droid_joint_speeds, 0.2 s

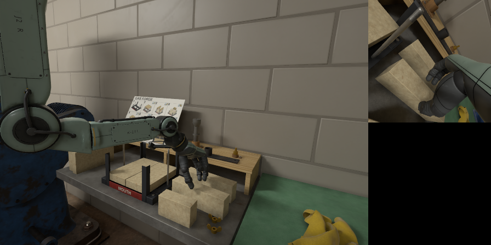R joints 6 -7 98 -7 -50 -21, 538 -73 878, 6 -34 -94, 98 18 0, 57, tips 19 18 149, 30 94 150, 8 94 150, -13 48 79. Torso joints 824. Base. Camera 27 -512 1222, 69 70 -17, 72 -70 4

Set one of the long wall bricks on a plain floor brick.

[0.00, 0.02, -0.25, -0.02, 0.22, 0.03, 0.51, 0.000, 0.000, 0.000, 0.000, 0.000, 0.000, 0.000, 0.000, 0.000, 0.000, 0.000, 0.000, 0.000, 0.000, 0.000, 0.00]
